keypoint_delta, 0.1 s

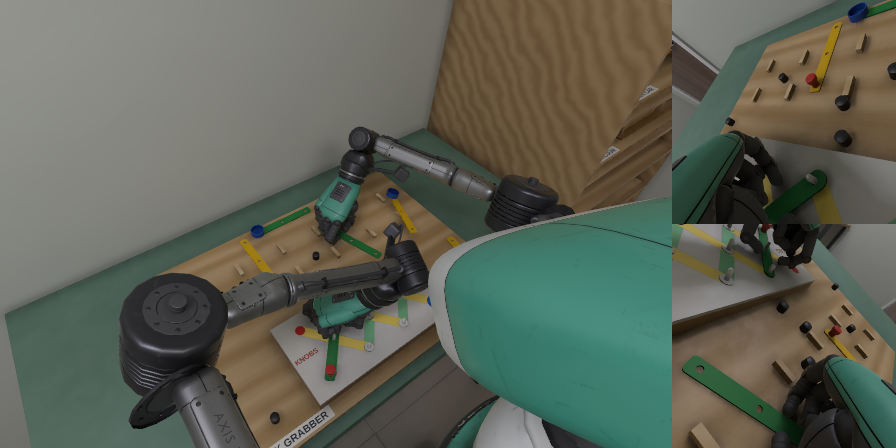R 22 698 616, 0 100 0, -58 0 -82, 7, tips 17 30 106, 18 61 107, 6 43 74, -10 40 67, -21 39 60. L 10 670 377, -1 100 -5, 99 0 -10, 16, tips 17 -25 107, 17 -68 108, 7 -43 67, -10 -41 59, -22 -40 53. Base. Camera 1502, 1 73 68, 100 -2 0

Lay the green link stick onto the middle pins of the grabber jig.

R500501500498501497504501505t500503500i500496501m500499500r500500499l500500500 L494484509503500499495500504t500502500i500498500m500500506r500500502l501501504 B500500500
